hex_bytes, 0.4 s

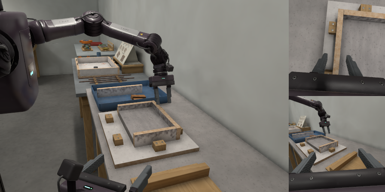R -41 310 365, 43 7 90, 90 -11 -42, 110. L 100 383 901, 12 93 -36, -94 0 -33, 48. Base. Camera 490, 1 37 93, 100 -2 0

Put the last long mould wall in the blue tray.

8008008008008008000007F080C94A7F27FE81A914800800800
